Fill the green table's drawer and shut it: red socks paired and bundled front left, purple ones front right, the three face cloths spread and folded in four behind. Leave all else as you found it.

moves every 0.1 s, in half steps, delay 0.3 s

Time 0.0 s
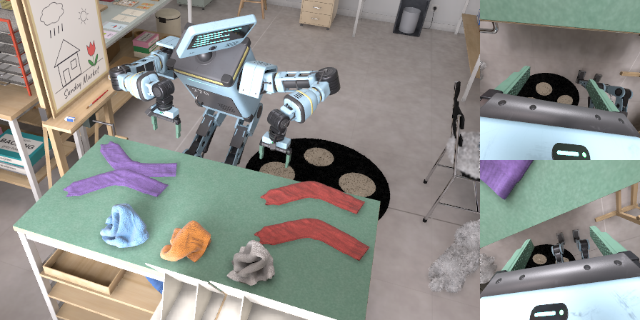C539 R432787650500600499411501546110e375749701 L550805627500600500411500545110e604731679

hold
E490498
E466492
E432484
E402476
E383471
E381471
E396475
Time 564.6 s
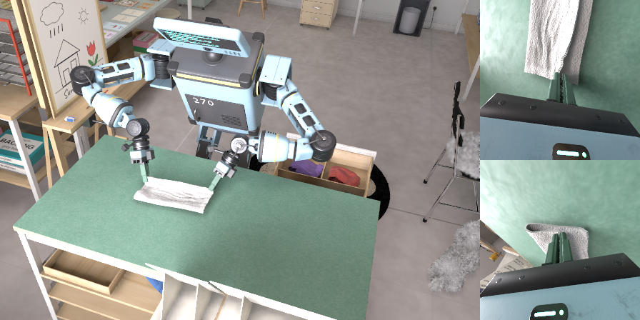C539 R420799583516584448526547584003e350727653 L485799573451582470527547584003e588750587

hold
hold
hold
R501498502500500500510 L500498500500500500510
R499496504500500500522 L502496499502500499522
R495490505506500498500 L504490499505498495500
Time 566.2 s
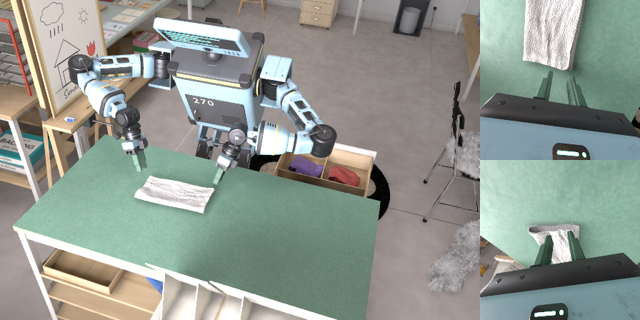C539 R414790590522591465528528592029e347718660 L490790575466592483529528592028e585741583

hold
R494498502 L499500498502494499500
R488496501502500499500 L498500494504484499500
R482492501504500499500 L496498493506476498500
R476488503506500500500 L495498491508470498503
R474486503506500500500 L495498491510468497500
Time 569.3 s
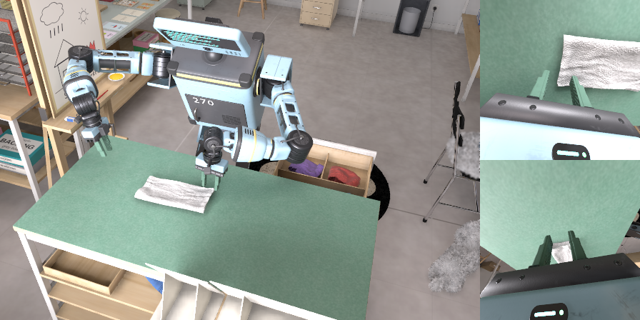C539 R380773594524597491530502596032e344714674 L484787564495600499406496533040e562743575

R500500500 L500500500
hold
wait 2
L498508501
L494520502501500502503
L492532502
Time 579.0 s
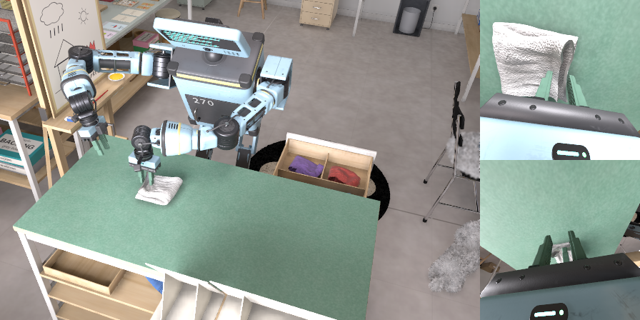C539 R378772595525597492530501595032e344715674 L421798579499600500405499531036e497741589

L502466499500500500504
L502474499
L502482499
hold
hold
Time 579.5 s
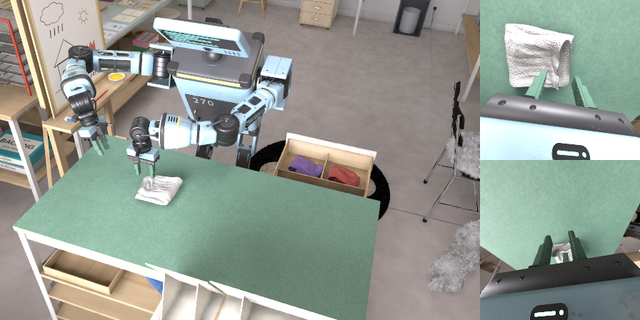C539 R378772595525597492530501595032e344715674 L421789579500600500405499531050e497737589

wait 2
L513500496
L531500491500500500503
L548502484501498502500
L555502482501498504500
L557504482501500504500e561506466
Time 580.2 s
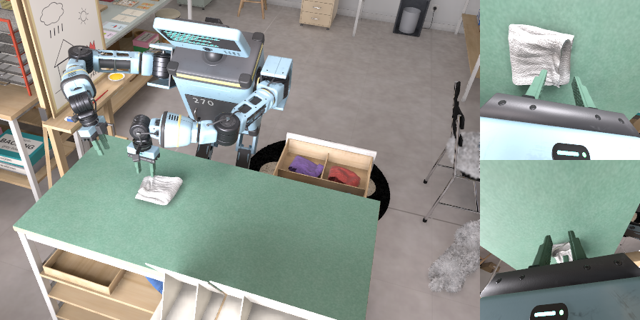C539 R378772595525597492530501595032e344715674 L421787579500600500405499531050e498736588

L551506483
L548508484501500502500
L542510486501500504503
L538516487501500504500
L534524488502500506500
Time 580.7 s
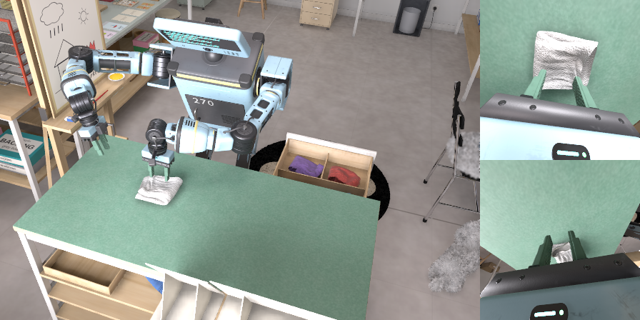C539 R378772595525597492530501595032e344715674 L436788574497600501405497530053e514738579

L524538491504500507500
L517548493504498505500
L508542498501498504500
L502530499
L500518500
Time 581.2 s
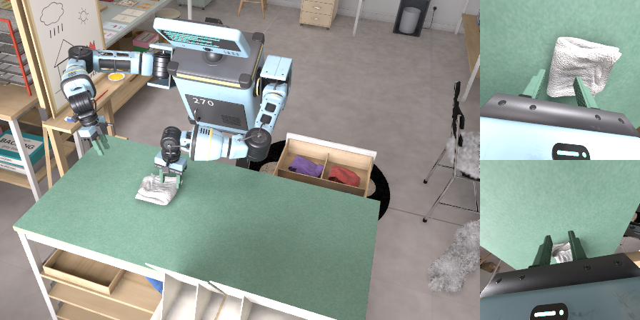C539 R378772595525597492530501595032e344715674 L446794571492600503405492530056e526744576

hold
hold
hold
L500500500
L500504500
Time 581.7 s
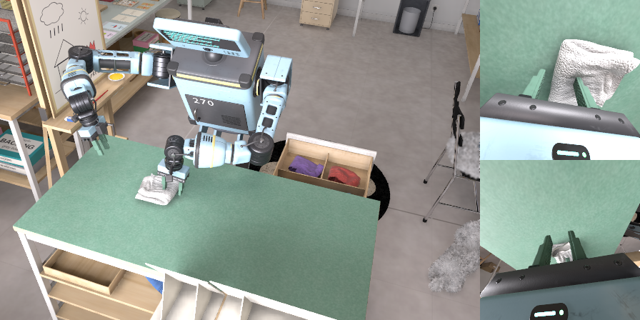C539 R378772595525597492530501595032e344715674 L447801571490599503405490529056e528748577

L500506500
L500508500
L500508500
L500508500
L500508500
L500508500
L498506501500500500492
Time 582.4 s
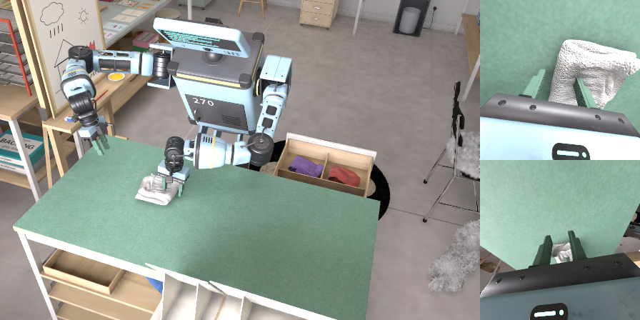C539 R378772595525597492530501595032e344715674 L447803571490599503405490529056e528749577

L494504502
L494504502499500498490
L494504502
L494504502500500500490
L492504502500500500490
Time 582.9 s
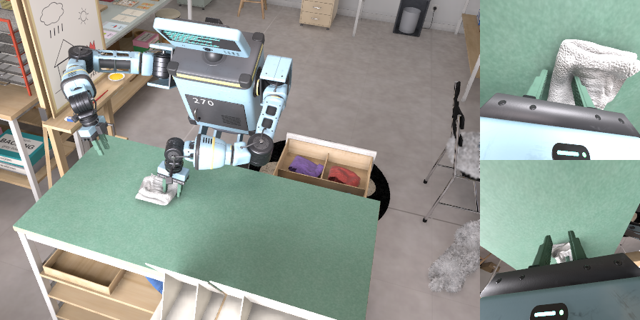C539 R378772595525597492530501595032e344715674 L447804571490599503405489529047e528750577

L494506502499500498490
L494506502
L496508501499500498492
L494508502
L494508502500500500492
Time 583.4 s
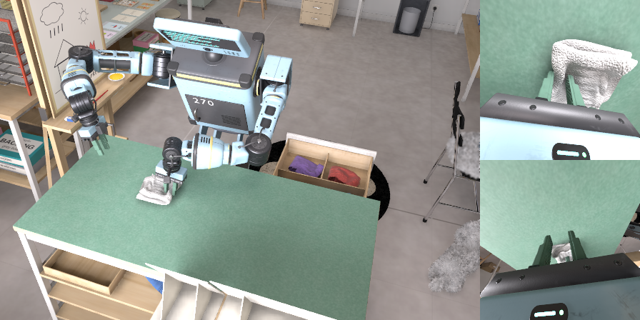C539 R378772595525597492530501595032e344715674 L445804572490599503405489529022e526750578

L493506504
L493506504502500499494
L490508503501500498494
L494508502499500498495
L496506501500500500495
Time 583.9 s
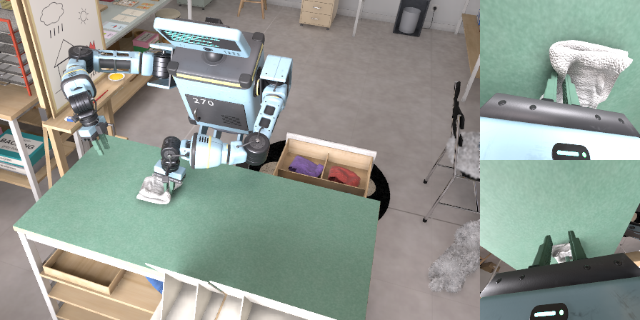C539 R378772595525597492530501595032e344715674 L443804572490599503405489529012e525750578

L498506501500500500495
hold
hold
L492496502
L487482506499502498500
L483466507498502494500
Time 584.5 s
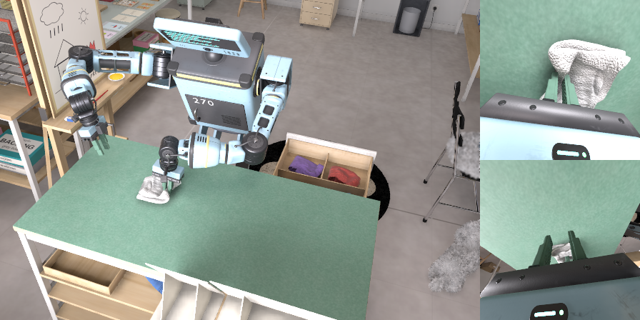C539 R378772595525597492530501595032e344715674 L442804572491599503405490529010e523749578

L481452507496502493500
L483444507496500493500
L491444505498500494500
L496442501498502494500
L500440500
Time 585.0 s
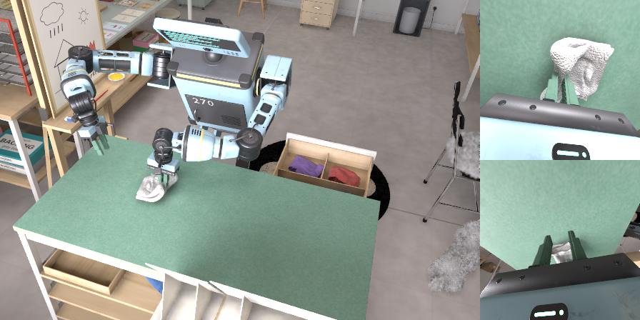C539 R378772595525597492530501595032e344715674 L438795574494600501405494530009e518745579

L501438502499500496500e491458498
L501438502499500496500
L502448499499500496500
L504458499499500496500
L512464497e507466494
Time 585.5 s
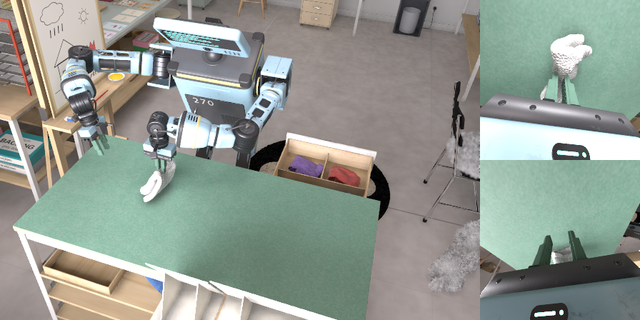C539 R378772595525597492530501595032e344715674 L437778574498600500405498530009e514736579

L526468495e523460487
L541472492e543474484
L553476489e549476482
L563482486e565472481
L566486485e566482483
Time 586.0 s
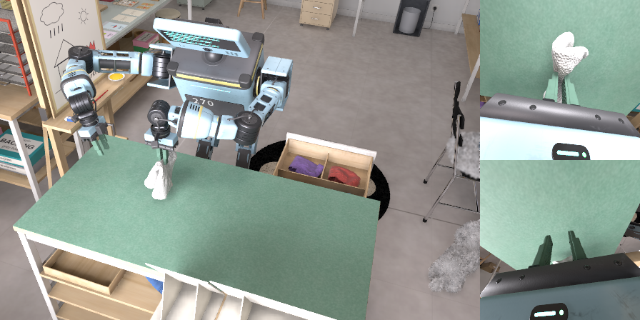C539 R378772595525597492530501595032e344715674 L441767573500600499405500530009e515726577

L561490487e559494487
L545496491
L524498495
hold
hold
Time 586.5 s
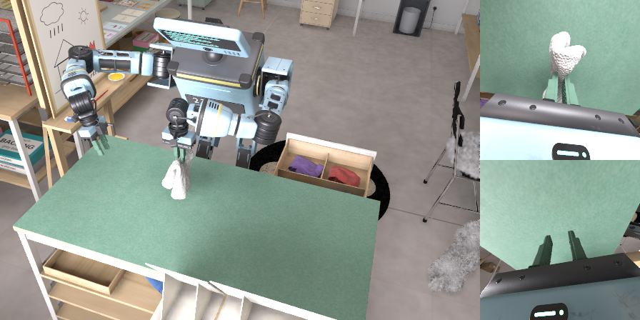C539 R378772595525597492530501595032e344715674 L458763570499600500405500530009e532721573

hold
hold
hold
hold
hold
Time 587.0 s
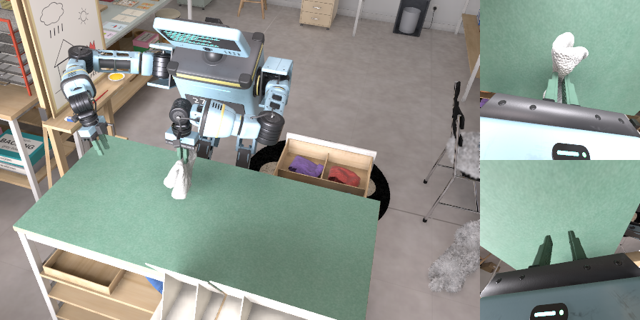C539 R378772595525597492530501595032e344715674 L459763570500600500405500530009e534722572

hold
hold
hold
hold
hold
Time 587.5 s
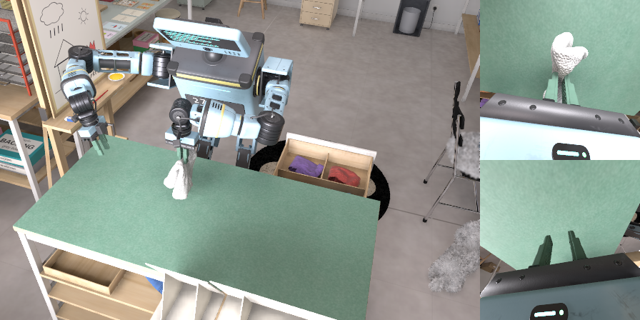C539 R378772595525597492530501595032e344715674 L459763570500600500405500530009e534722572

hold
hold
hold
hold
hold
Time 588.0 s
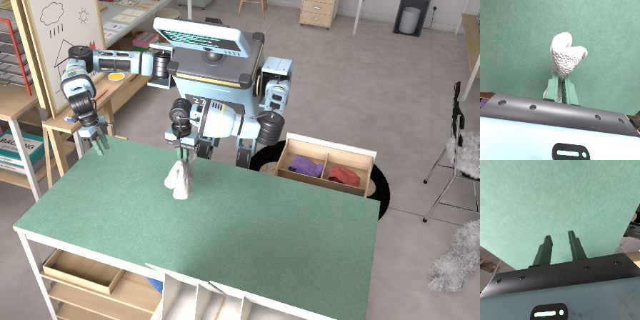C539 R378772595525597492530501595032e344715674 L459763570500600500405500530009e534722572

hold
hold
hold
hold
hold
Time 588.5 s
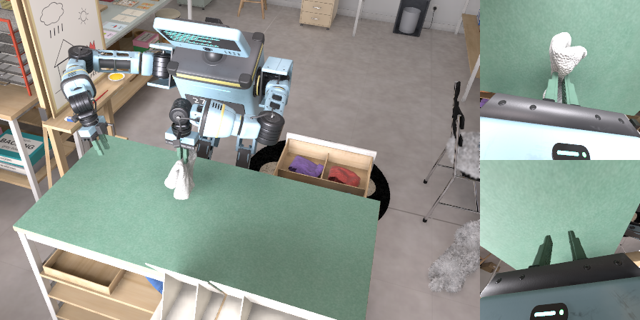C539 R378772595525597492530501595032e344715674 L459763570500600500405500530009e534722572

hold
hold
hold
hold
hold
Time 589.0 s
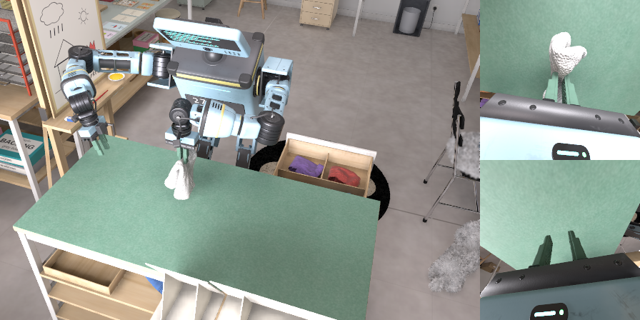C539 R378772595525597492530501595032e344715674 L459763570500600500405500530009e534722572

hold
hold
hold
hold
hold
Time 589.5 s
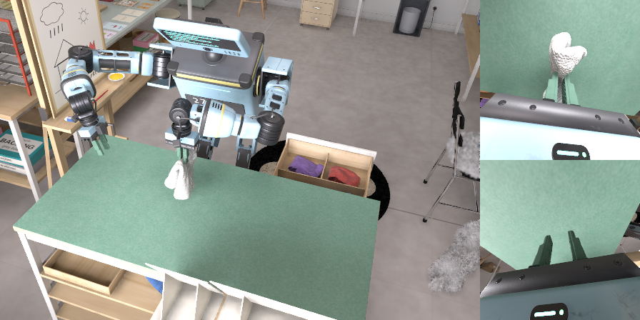C539 R378772595525597492530501595032e344715674 L459763570500600500405500530009e534722572

hold
hold
hold
hold
hold
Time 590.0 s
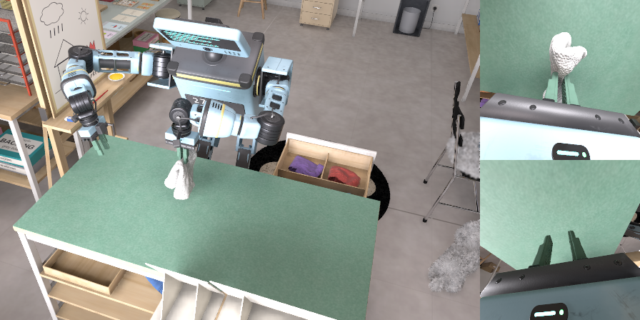C539 R378772595525597492530501595032e344715674 L459763570500600500405500530009e534722572

hold
B497500500
B489500500
B476500501
B463500501
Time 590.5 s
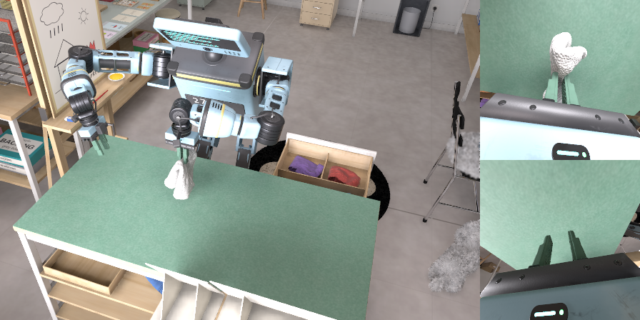C539 R378772595525597492530501595032e344715674 L459763570500600500405500530009e534722572

B452500501
B444500501
B440500501
B441500501
B445500501
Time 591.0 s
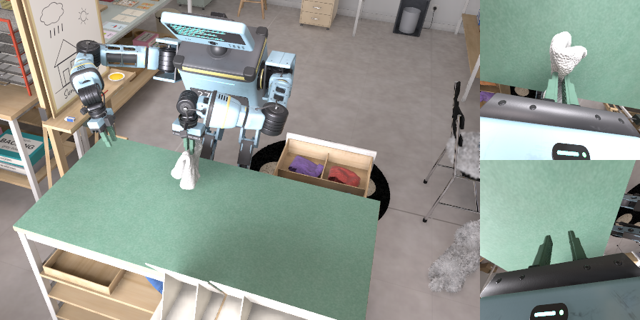C539 R384772612525597492529500596032e348715689 L465763587500600500405500530009e539722587

B452500501
B461500501
B473500501
B488500500
hold
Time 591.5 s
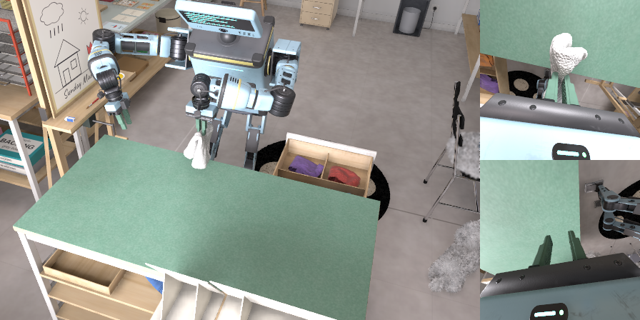C539 R392772641525597492529501596032e357715718 L473763617500600500405500530009e548722617

hold
hold
hold
hold
hold
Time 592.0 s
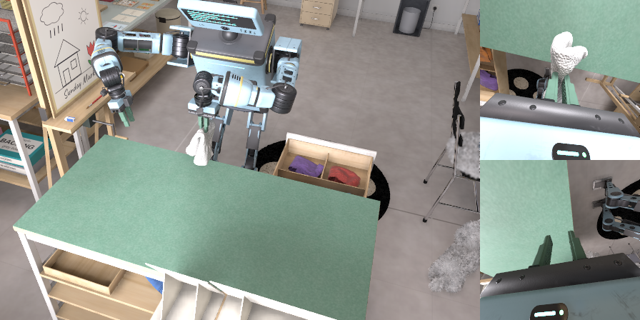C539 R393772645525597492529501596032e359715725 L475763621500600500404500530009e550722624

hold
hold
L504500501
L518500497
L537500492
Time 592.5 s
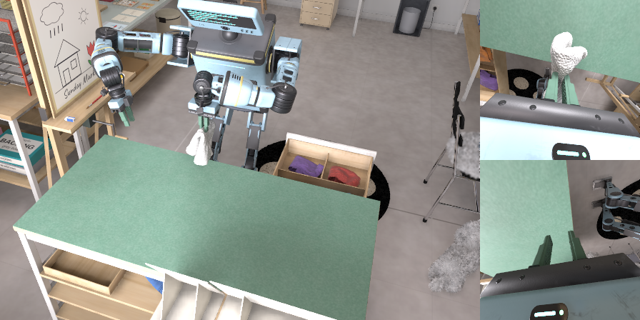C539 R393772645525597492529501596032e359715725 L475763621500600500404500530009e550722624

L563500489498500501500
L582500488
L588500488498500499500
L586500489498500499500e587500507
L585500491
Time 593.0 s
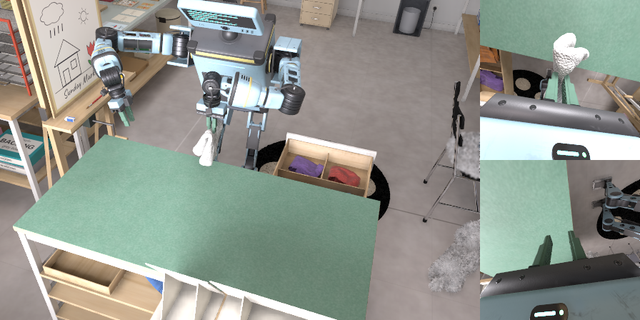C539 R393772645525597492529501596032e359715725 L485763619499600499405499530009e558723624

L585500493498500499500
L585502493
L586500495498500501500
L586500497
L586502497498500499500e583498537
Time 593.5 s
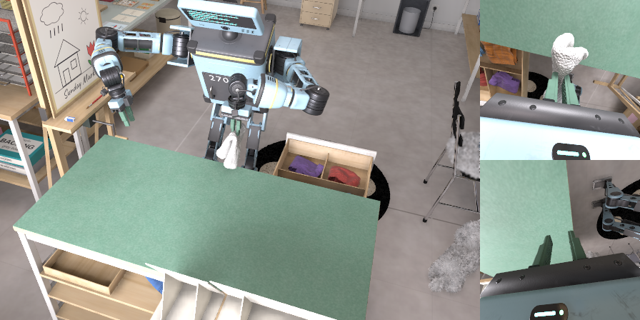C539 R393772645525597492529501596032e359715725 L509763617499600497405500530009e582724626

L586502497
L587502499498500499500
L592506502496500501500
L595510505
L594516509498500499500
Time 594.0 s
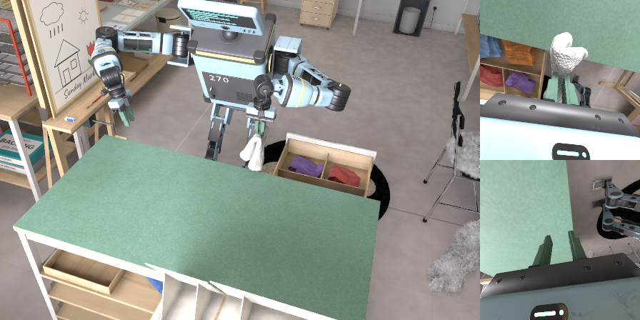C539 R393772645525597492529501596032e359714725 L533764617498600495405500530009e604725635

L588518509496500499500
L575522508
L560528508496500501500
L545550506494500502500
L535572505494500500500
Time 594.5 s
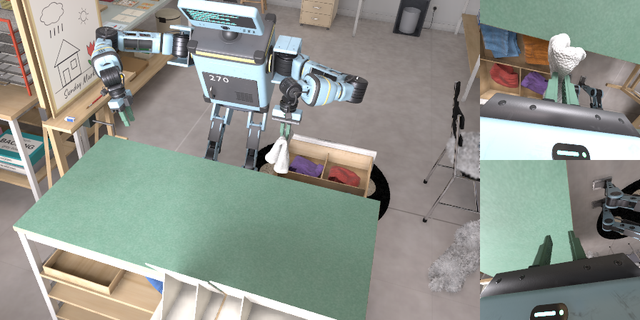C539 R393772645525597492529501596032e359714725 L558767619497600491405500530009e626726654

L519582501494500500500
L505582496492500502500
L498568494
L498548494496500501500
L498524494
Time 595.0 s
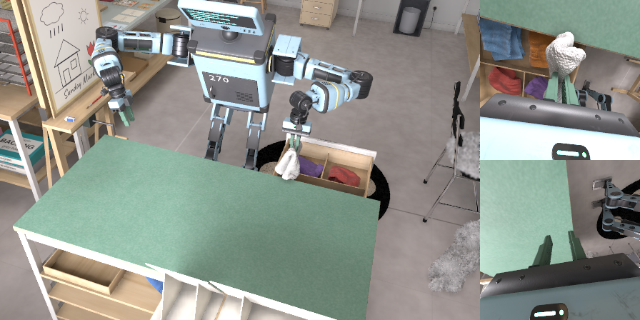C539 R393772646525597492529501596032e359714725 L568785620496599486405501530009e635728667

L499506498498500501500
L500500500
hold
hold
hold
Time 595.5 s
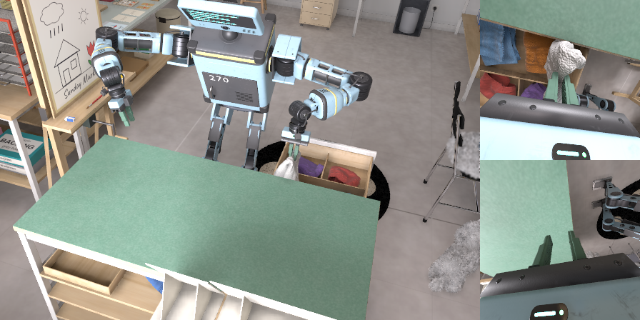C539 R393772645525597492529501596032e359714725 L568794619495599484405500530009e635730668

hold
L499498498
hold
hold
hold
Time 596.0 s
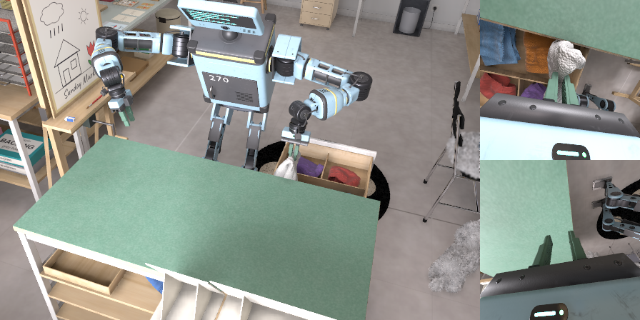C539 R393772645525597492529501596032e359714725 L568794619495599484405500530009e635730668

hold
hold
hold
hold
hold
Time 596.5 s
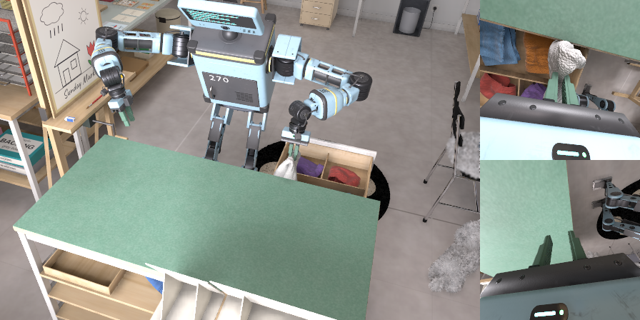C539 R393772645525597492529501596032e359714725 L568793619495599484405500530009e635730668

hold
hold
hold
hold
hold
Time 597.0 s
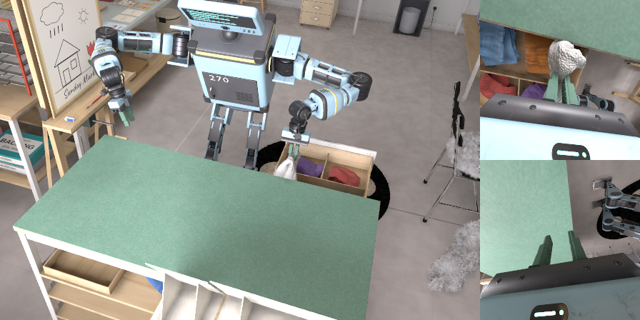C539 R393772645525597492529501596032e359714725 L568793619495599484405500530009e635730668

L496512499498500501500
L493526496
L492536492496500501500
L492542492496500501500
L496544493496500501500e493506490
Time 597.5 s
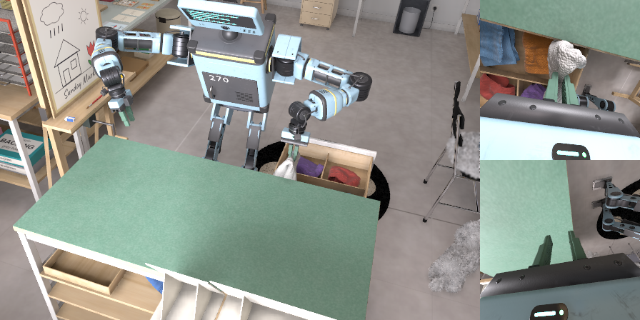C539 R393772645525597492529501596032e359714725 L567794619495598483405500530009e635731668

L502542491496498499500
L517536487495498495500
L532534487493498491500
L539532485493498491500
L541530484495498491500
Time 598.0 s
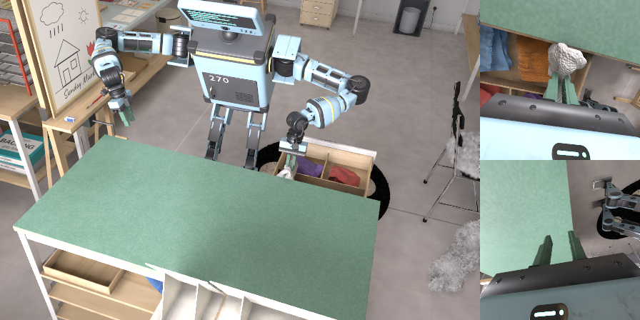C539 R393772645525597492529501596032e359715725 L567807616495598480404501529009e633733665

L543528484497498490500
L541528484498498492500
L539528485496498495500
L538530487496498493500
L538530487498498492500
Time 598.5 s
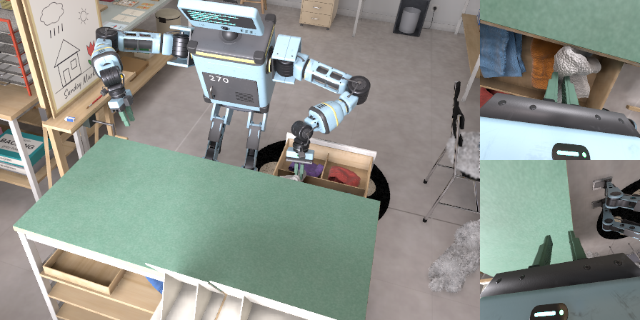C539 R393772645525597492529501596032e359715725 L578815612503597476404510528009e634735667

L538530487498498494500
L534532488499498496500
L532532489
L523528492
L513522496
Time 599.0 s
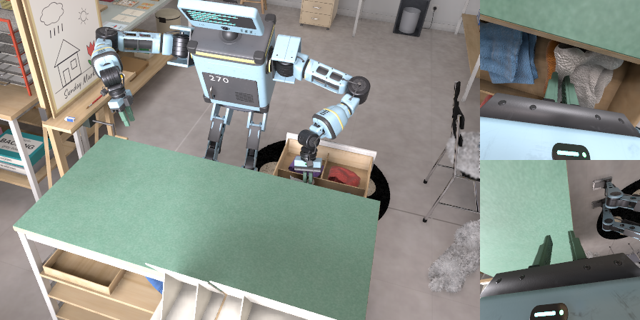C539 R393772645525597492529501596032e359715725 L588824609509596474405516526009e634736668

L506512498499500498500
L502504499
hold
hold
hold
